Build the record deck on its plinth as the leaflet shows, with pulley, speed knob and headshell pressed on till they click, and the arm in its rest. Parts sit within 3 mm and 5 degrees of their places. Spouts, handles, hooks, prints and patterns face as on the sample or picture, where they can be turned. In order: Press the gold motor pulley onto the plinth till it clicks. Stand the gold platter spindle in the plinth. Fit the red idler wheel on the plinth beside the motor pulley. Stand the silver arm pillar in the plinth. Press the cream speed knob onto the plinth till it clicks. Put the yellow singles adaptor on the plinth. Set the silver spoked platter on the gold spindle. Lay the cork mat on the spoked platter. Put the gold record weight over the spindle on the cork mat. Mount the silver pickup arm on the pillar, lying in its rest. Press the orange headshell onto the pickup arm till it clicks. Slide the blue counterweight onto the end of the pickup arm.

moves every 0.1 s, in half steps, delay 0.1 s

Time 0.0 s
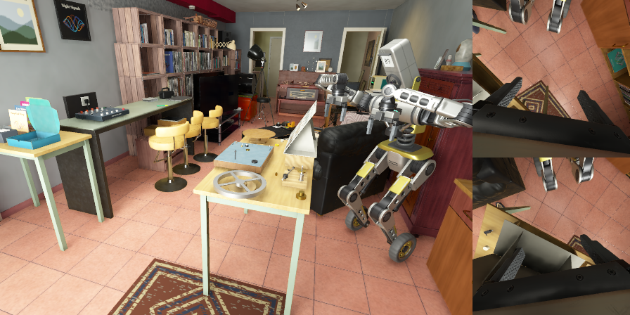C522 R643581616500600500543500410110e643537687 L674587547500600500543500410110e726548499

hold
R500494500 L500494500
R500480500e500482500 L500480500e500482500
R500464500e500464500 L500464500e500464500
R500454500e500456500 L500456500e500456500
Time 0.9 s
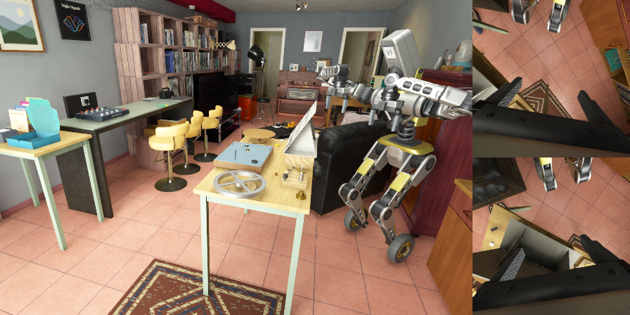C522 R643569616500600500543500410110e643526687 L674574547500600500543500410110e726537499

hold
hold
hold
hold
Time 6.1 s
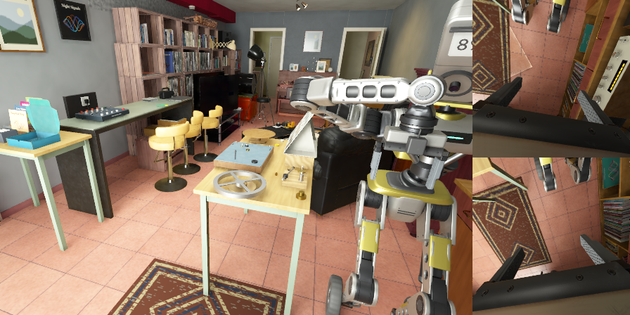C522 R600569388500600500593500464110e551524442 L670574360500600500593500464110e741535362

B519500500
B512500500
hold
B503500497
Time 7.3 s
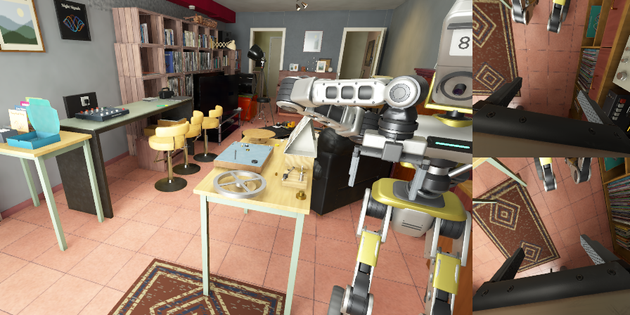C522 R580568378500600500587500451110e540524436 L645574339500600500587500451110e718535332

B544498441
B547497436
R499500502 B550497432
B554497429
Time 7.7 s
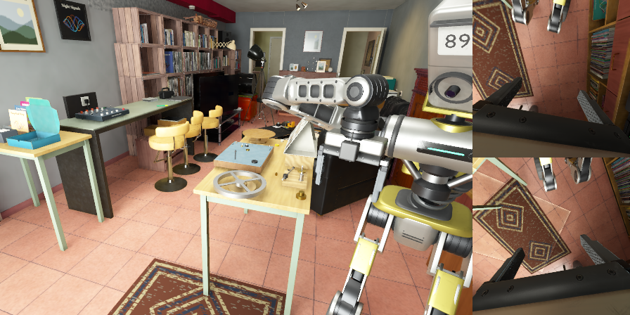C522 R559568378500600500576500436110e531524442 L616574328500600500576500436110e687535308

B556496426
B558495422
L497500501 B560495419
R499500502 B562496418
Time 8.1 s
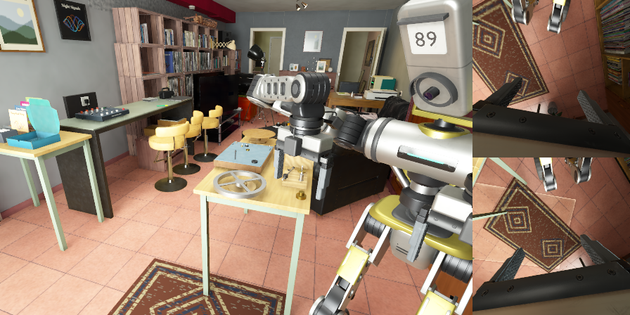C522 R533568383500600500560500420110e520524451 L576574321500600500560500420110e643535286

B563496417
B563495416
B563495416
B562495416
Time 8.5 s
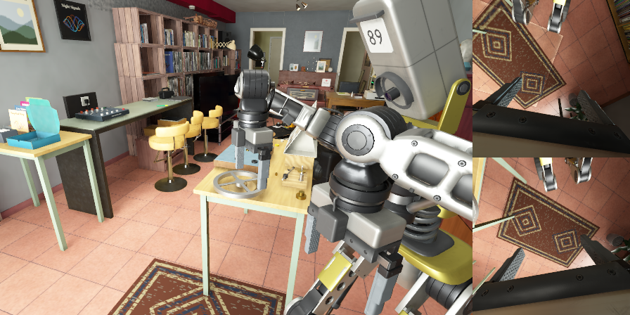C522 R506568394500600500537500407110e511524464 L533574324500600500537500407110e588535273

B562495417
B561495419
B559496421
B557496423
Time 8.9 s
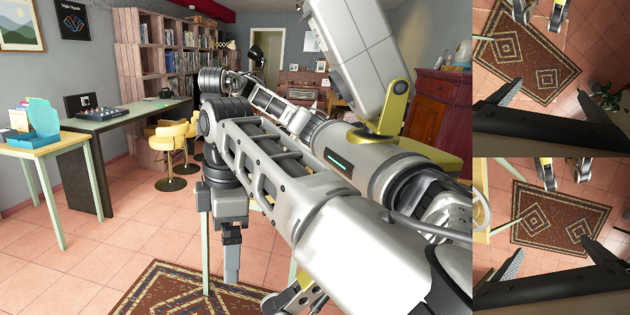C522 R483569413500600500513500401110e506524479 L492574337500600500513500401110e532535275

B555496426
B553496430
B550497434
R500500500 B546498438
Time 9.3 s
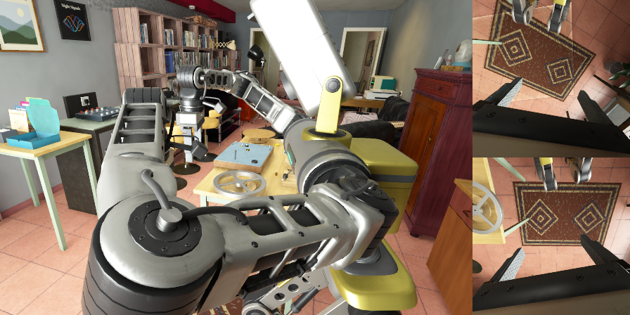C522 R468568433500600500491500400110e505524493 L459574358500600500491500400110e484535288

B542498443
B538498449
L501500498 B534498455
B530499461
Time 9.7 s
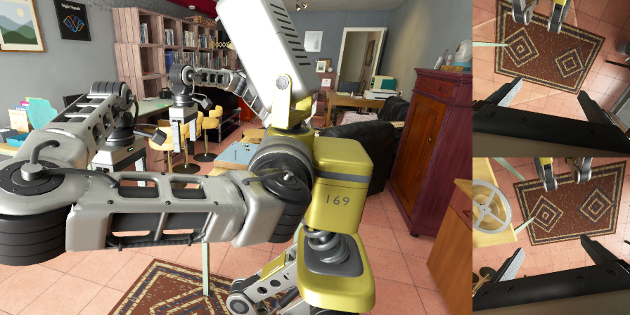C522 R459569450500600500475500403110e506524504 L438574378500600500474500403110e450535305

B525500467
B520500473
R501500498 B515500479
B510500486
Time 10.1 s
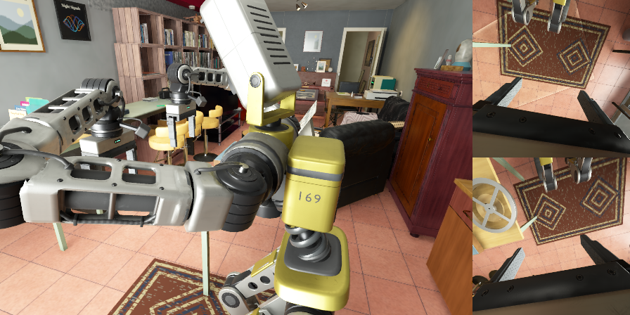C522 R456569461500600500465500406110e507524510 L428574390500600500465500406110e431535318

R499500497 L501500498 B505500493
B507500498
B518500501
R497500501 B533500501
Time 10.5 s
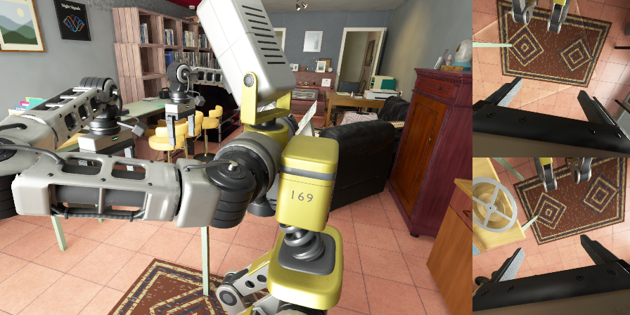C522 R454568463500600500464500407110e507524511 L425574393500600500464500407110e426535322

B546500500
B552500500
B550500501
B540500501
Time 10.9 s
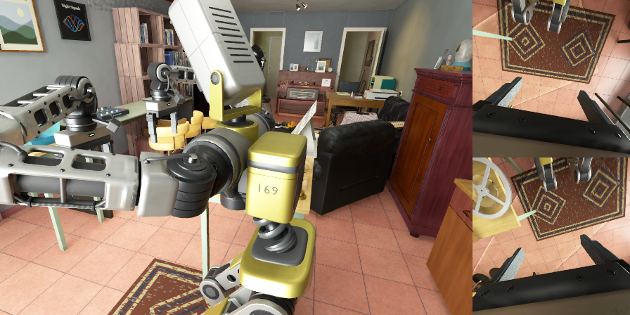C522 R435569470500600500464500407110e490524518 L406574400500600500464500407110e409535328

B525500500
hold
hold
hold
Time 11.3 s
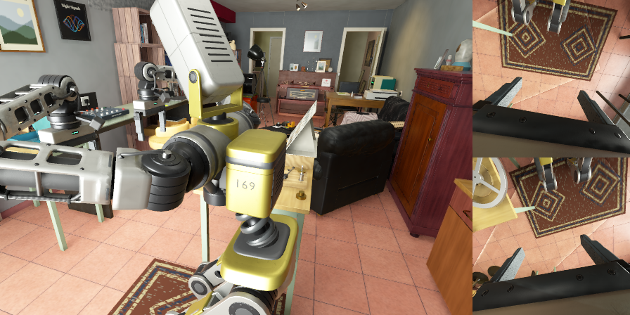C522 R426569473500600500464500407110e478524522 L397574403500600500464500407110e398535333

hold
hold
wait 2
B503500500
B511500501
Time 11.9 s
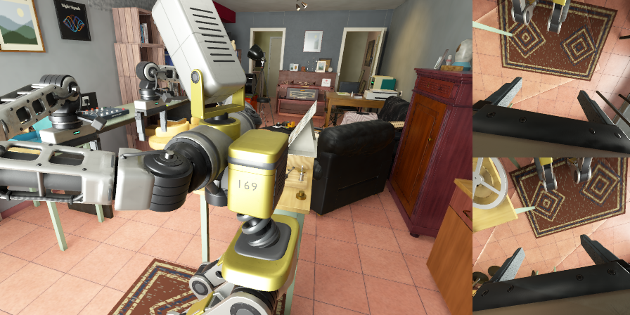C522 R427568473500600500464500407110e479524522 L398574403500600500464500407110e399535333

B522500502
B532500503
B541500504
B549500505
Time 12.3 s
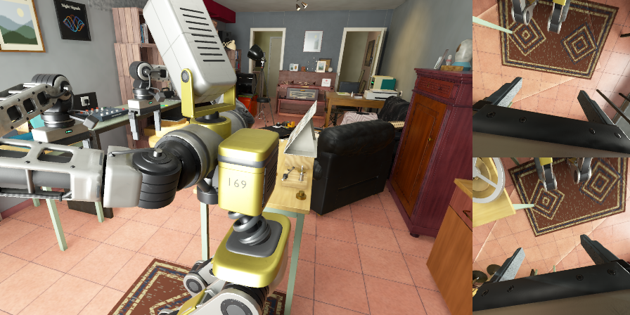C522 R419568476500600500464500407110e471524525 L391574406500600500464500407110e391535335

B555500505
B560501505
B564501506
B567500507
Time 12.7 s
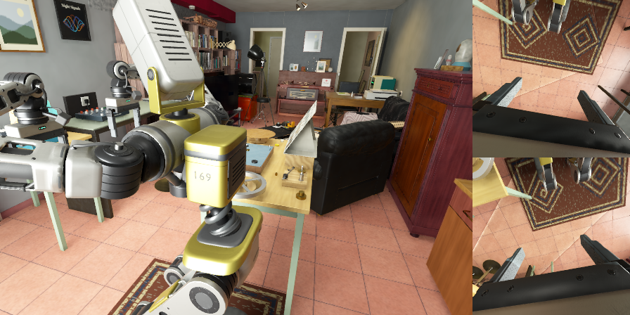C522 R396568483500600500466500406110e447524533 L369574412500600500466500406110e370535342

B568500507
B568500506
B565501506
B561501506
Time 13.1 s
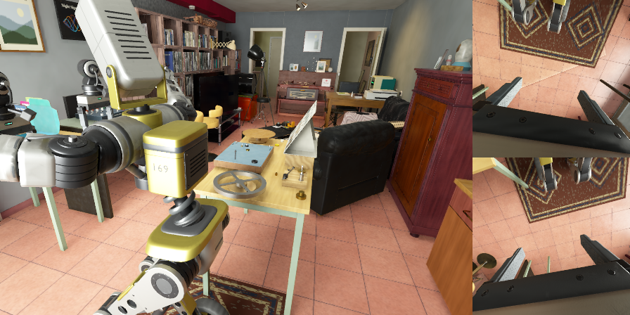C522 R367568491500600500468500405110e417524542 L341574420500600500468500405110e344535350

B556500505
B549500504
B541500504
B533500503
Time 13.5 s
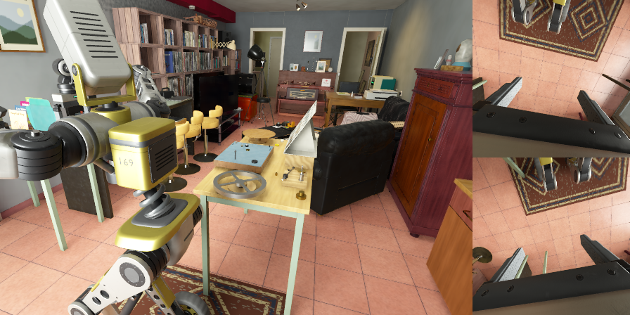C522 R342569498500600500469500405110e391524550 L317574427500600500469500405110e321535356

B523500502
B513500501
B505500500
B503500495
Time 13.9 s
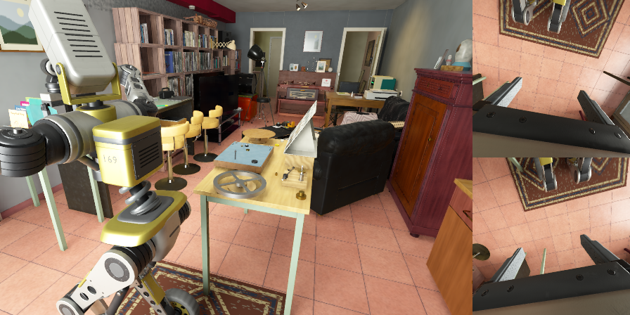C522 R331569501500600500470500405110e380524553 L307574429500600500470500405110e312535359

B507500489
B513500481
B519500474
L499500502 B523499468
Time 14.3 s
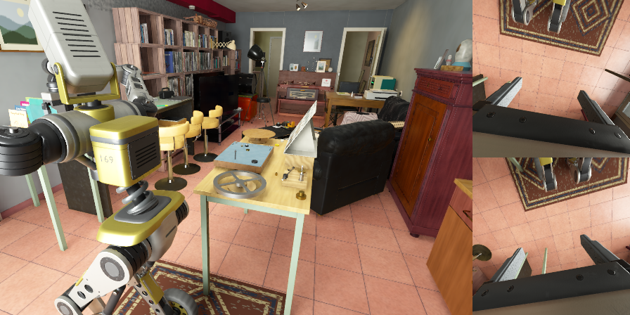C522 R330568504500600500467500406110e381524554 L304574433500600500467500406110e306535363

B527499462
B531499456
B535499450
R501500503 B539498445
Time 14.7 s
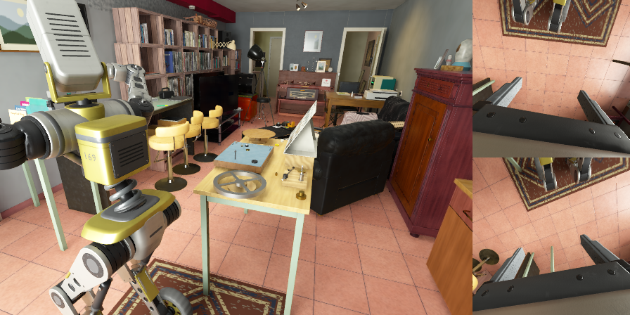C522 R328568516500600500456500410110e384524561 L294574449500600500456500410110e288535379

B542497440
B545497435
B548497431
L499500502 B551497427
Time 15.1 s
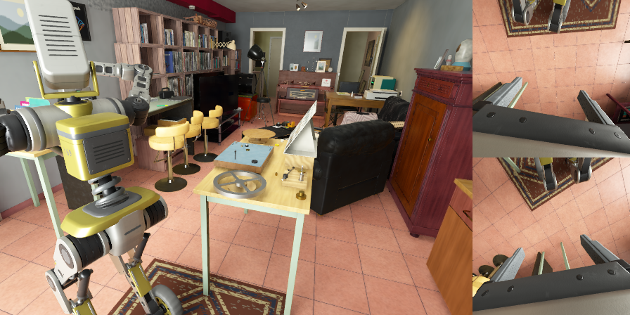C522 R328568537500600500441500419110e391524570 L281574476500600500441500419110e263535408

B553496424
B555496421
L502500501 B556496419
B557496417
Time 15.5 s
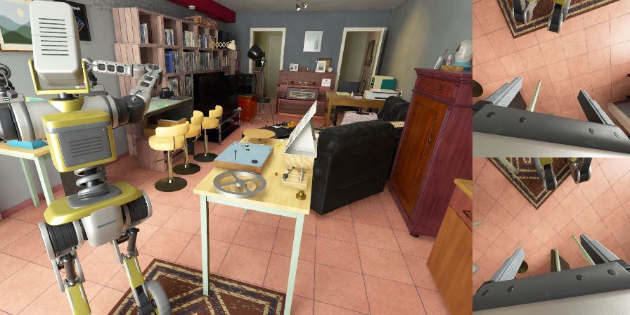C522 R332568562500600500424500435110e401524580 L273574514500600500424500435110e240535452

B558495416
B558495416
B558495416
B558496417
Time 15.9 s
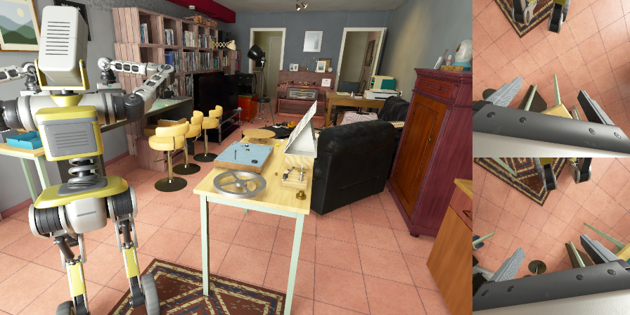C522 R343568587500600500410500456110e415524588 L274574556500600500410500456110e226535504

B557496418
B556496420
B554496422
B552496425
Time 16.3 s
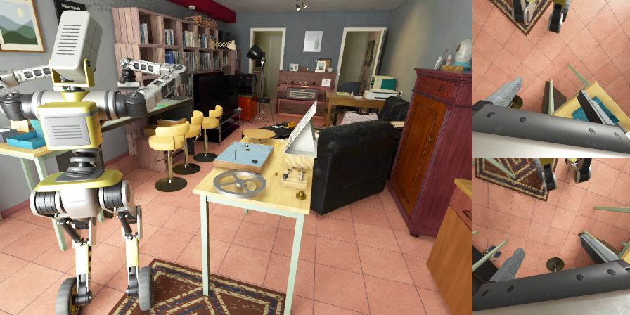C522 R360568609500600500402500480110e430524592 L286574596500600500402500480110e227535557

B550496428
B547497432
B544498437
B541498442
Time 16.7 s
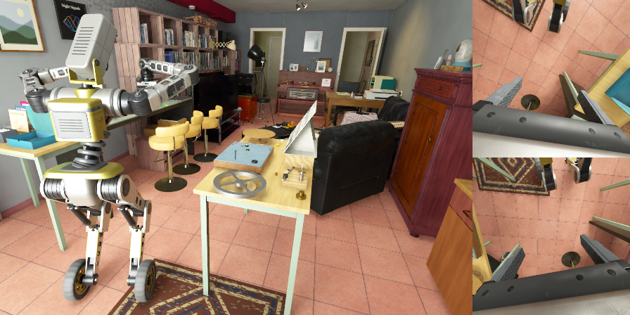C522 R380568624500600500400500502110e443524592 L304574628500600500400500502110e238535603

B537498446
B533498451
L499500497 B529499458
R498500499 B525499464
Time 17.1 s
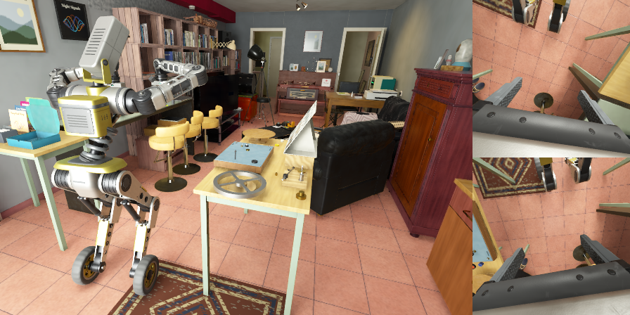C522 R396568632500600500402500519110e454524590 L322574648500600500402500519110e253535635

B521500470
B516500477
B511500484
R498500499 L498500499 B507500490
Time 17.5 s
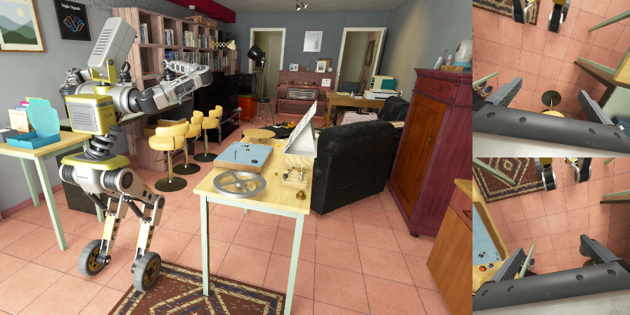C522 R406569636500600500404500528110e459524588 L334574659500600500404500528110e263535652

B505500496
B511500500
B525500501
B540500500
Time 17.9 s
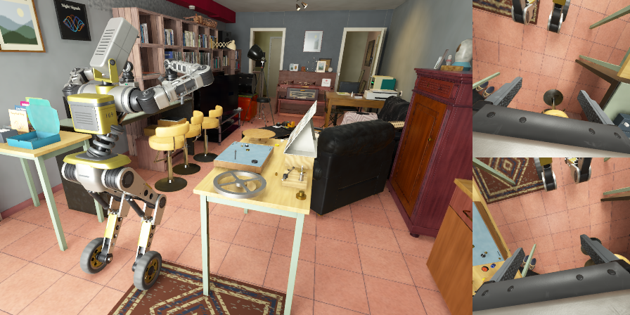C522 R408568638500600500404500529110e460524590 L336574662500600500404500530110e266535657

B551500500
B556500500
B555500500
B548500500
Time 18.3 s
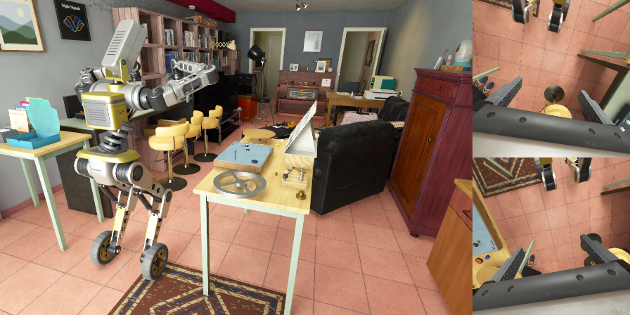C522 R414569658500600500404500529110e466524609 L342574681500600500404500529110e272535676

B537500501
L499498497 B523500501
B508500499
R499498497 B501500495
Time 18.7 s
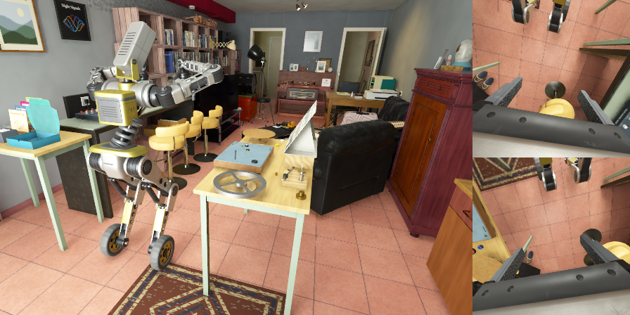C522 R419569674500600500404500529110e471524626 L347574698500600500404500529110e276535692

B501500489
B505500482
B509500475
B512500468
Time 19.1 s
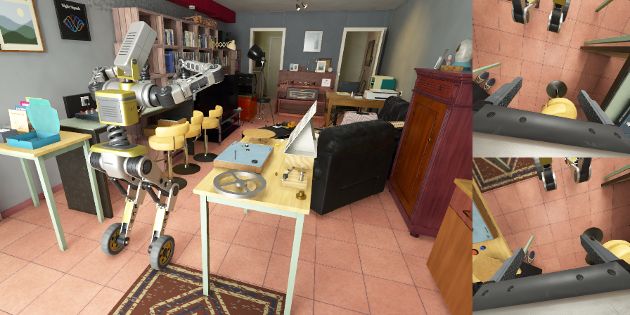C522 R421568673500600500405500532110e472524623 L350574699500600500405500532110e280535696

R502500501 L502500501 B513500461
B515499455
B517499450
B518499445
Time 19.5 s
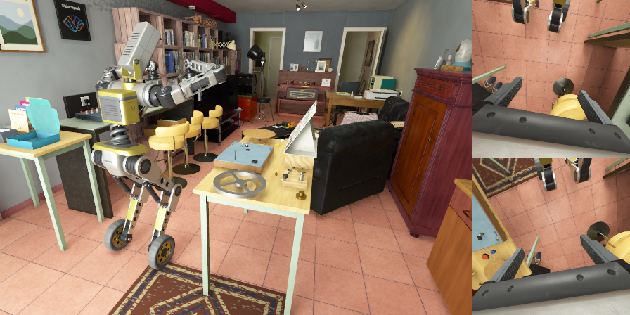C522 R431568670500600500410500543110e477524614 L364574704500600500410500543110e294535709

R501500498 B519499439
B521499434
B523499430
B524498427
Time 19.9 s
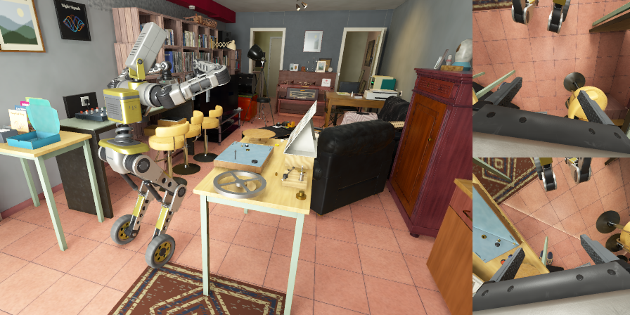C522 R447568662500600500419500559110e481524599 L386574708500600500419500559110e318535726

B525498424
L503500499 B526498421
B526498418
B527498417
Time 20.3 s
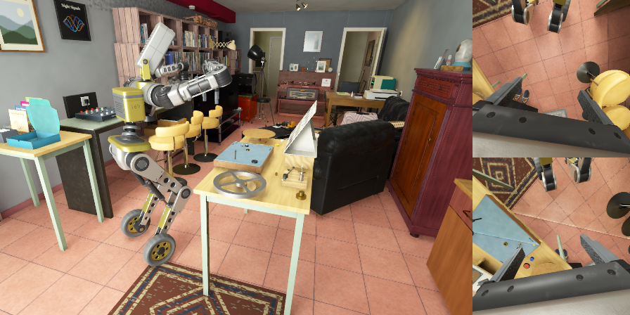C522 R464568649500600500434500576110e483524580 L416574708500600500434500576110e353535740

B527498416
B527498416
B527498416
B527498417
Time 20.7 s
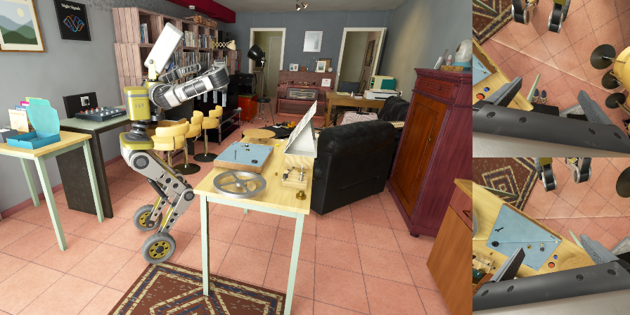C522 R478568630500600500456500590110e479524559 L447574699500600500456500590110e394535746

B526498419
B526498421
B525498423
B524498426
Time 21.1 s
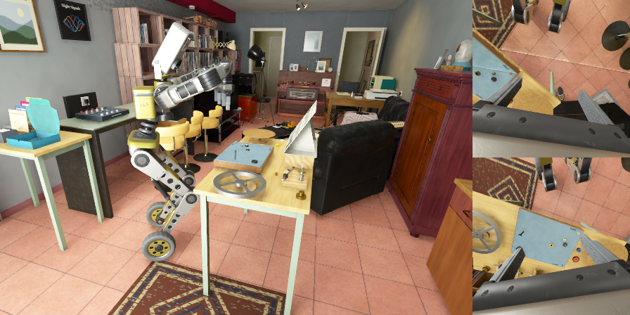C522 R487568609500600500479500598110e470524540 L474574684500600500479500598110e435535742

B522498430
R500500500 B521499434
B520499439
B518499444
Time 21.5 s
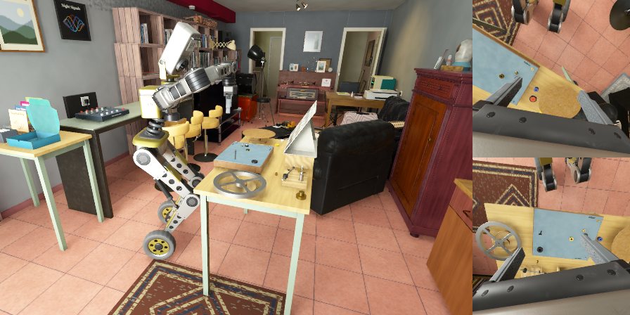C522 R491568589500600500501500600110e459524525 L493574665500600500501500600110e468535731

B516499450
L497500501 B515500455
B513500461
B511500467
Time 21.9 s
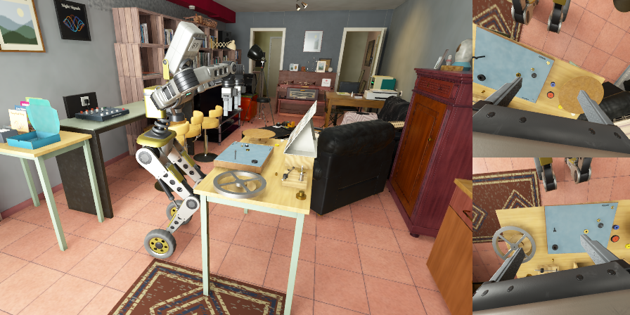C522 R491568575500600500516500599110e450524516 L505574649500600500516500599110e490535718

B508500474
R499500502 B506500481
R501500503 L499500502 B504500489
B502500495
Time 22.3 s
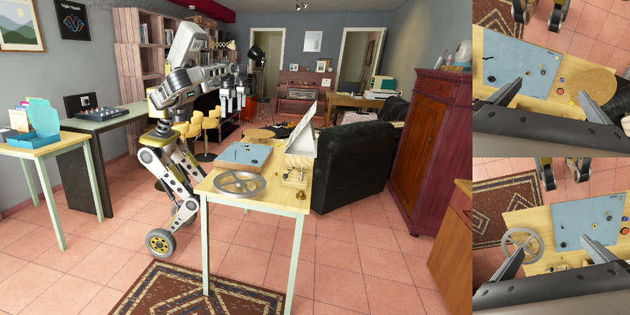C522 R490568567500600500525500597110e444524512 L510574640500600500525500597110e501535710

hold
hold
hold
hold
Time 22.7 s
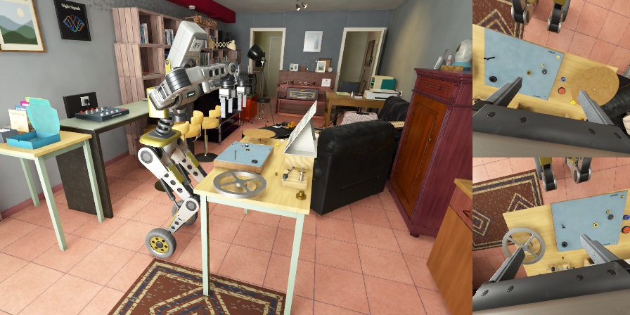C522 R490569567500600500525500597110e444524512 L510574639500600500525500597110e502535709

B499500503
B495500514
B489500530
B483499546
R499498502 L499500504 B478499557
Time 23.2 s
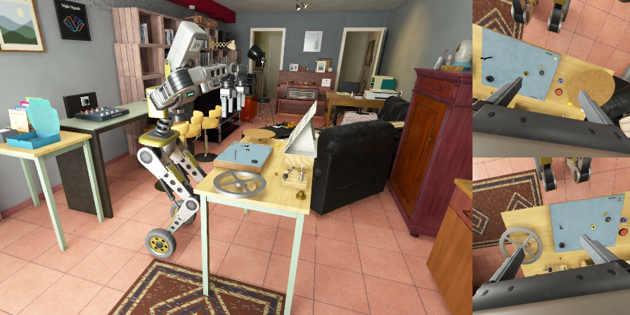C522 R490569571500600500521500598110e447524514 L508574644500600500521500598110e497535714

R501500503 B475499565
B474498568
B475498567
B477499561
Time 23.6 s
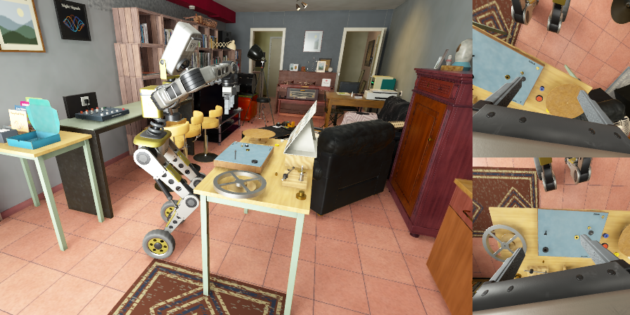C522 R490569589500600500502500600110e457524525 L493574664500600500502500600110e468535731

B481499551
B487499537
B493500521
R501500496 L503500497 B501500508
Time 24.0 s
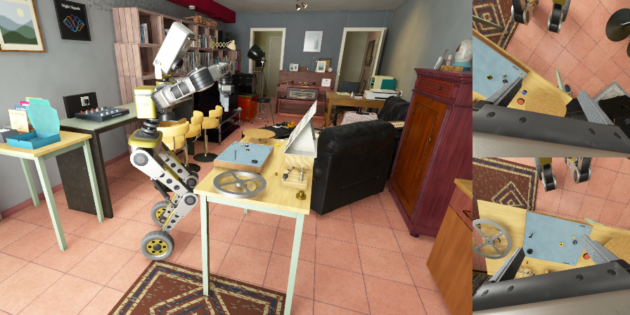C522 R486568603500600500487500599110e465524535 L477574678500600500487500599110e443535740

B513500506
B529500513
B543501521
B552501526
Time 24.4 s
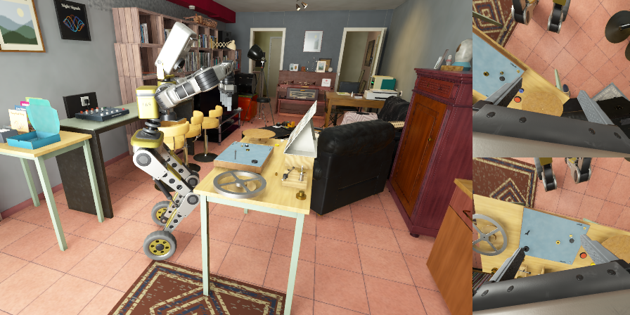C522 R492568606500600500483500599110e473524538 L481574681501600500484500599110e445535742

B556502528
B555502528
L499500502 B549501525
B538500520
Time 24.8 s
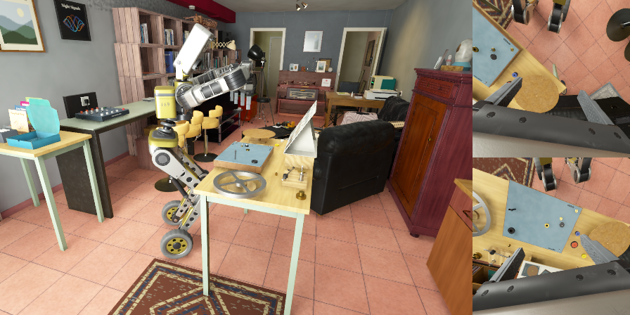C522 R517568620500600500475500597110e503524550 L500574693500600500476500597110e459535751

B524500512
hold
B501500493
L497498497 B500500481
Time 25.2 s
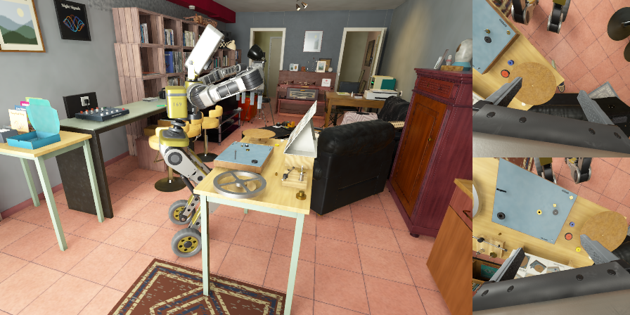C522 R529569627500600500471500596110e518524556 L509574700500600500472500596110e466535756

B503500469
R501502498 L503502499 B505500458
B507500447
L501500498 B508500439
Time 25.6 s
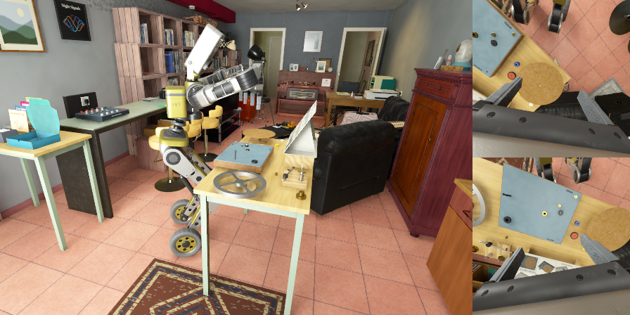C522 R528568618500600500480500598110e511524549 L515574693500600500480500598110e476535752

B509500432
L501500498 B509499427
R501500498 B509499424
B509499424
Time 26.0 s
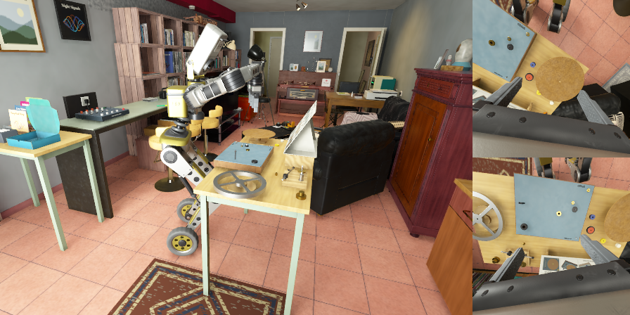C522 R526569599500600500500500600110e495524535 L528574675500600500500500600110e502535740

B509500425
B509500428
B508499434
B507499441
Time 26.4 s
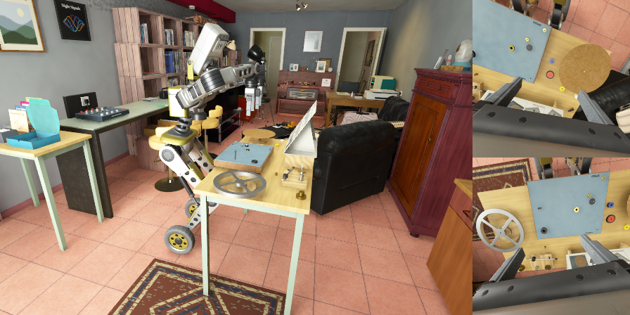C522 R518569579500600500523500597110e474524523 L537574652500600500523500597110e527535722

B506500450
B504500460
R501500503 L501500503 B503500471
B502500484
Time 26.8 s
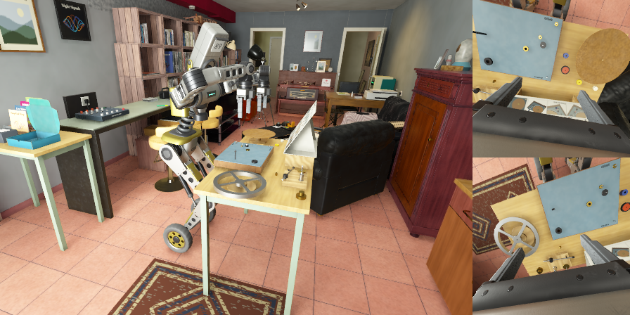C522 R511569566500600500538500593110e458524518 L541574635500600500538500593110e542535706

R501500503 L501500503
hold
hold
hold
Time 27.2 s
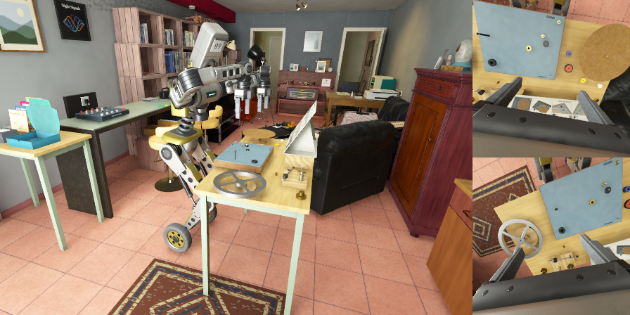C522 R509569564500600500540500592110e455524517 L541574633500600500540500592110e544535703

R507510498500502500460 L501500503500496500500
R518522496500504500460 L501498504500490500500
R532538494500508500460 L504498508501482503500
R546554490500514500461 L505498510501476504500
